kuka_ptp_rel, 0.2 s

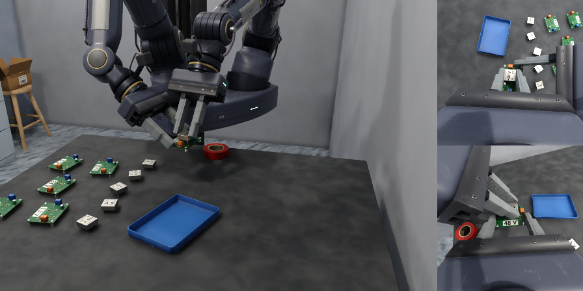R joints 42 15 -14 121 75 47 36, 406 -401 101, 74 31 -59, 39 -92 0, 64. L joints -50 75 16 51 -28 41 2, 430 -397 118, 21 -51 -83, -92 -39 1, 24. Torso joints 471. Camera 1040 -834 396, -70 60 -38, 65 76 0

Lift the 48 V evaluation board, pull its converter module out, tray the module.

R: PTP_REL {A1 0.89, A2 2.58, A3 0.23, A4 -0.03, A5 2.47, A6 0.13, A7 -3.61}
R: GRIP(53.8)
L: PTP_REL {A1 1.15, A2 -2.74, A3 1.21, A4 3.76, A5 -1.77, A6 -0.45, A7 1.34}
L: GRIP(0.0)
